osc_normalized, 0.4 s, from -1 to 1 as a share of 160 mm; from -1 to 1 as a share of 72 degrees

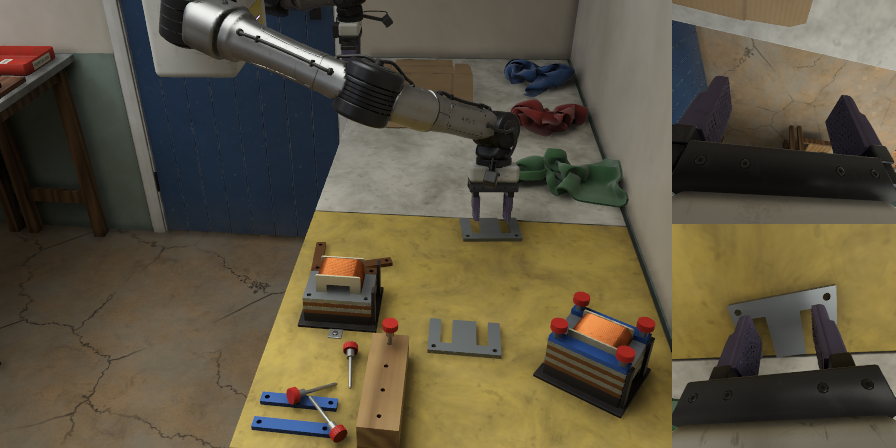R 616 -232 54, 2 -28 -96, -100 -6 0, 50. L 263 365 179, 0 0 -100, 0 -100 0, 94. Base. Camera 488 -1437 793, -13 83 -54, 99 13 -4

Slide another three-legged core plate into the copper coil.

[0.019, 0.014, -0.007, -0.001, 0.003, 0.010, -0.07, 0.000, 0.000, 0.000, 0.000, 0.000, 0.000, -1.00, 0.000, 0.000, 0.000]
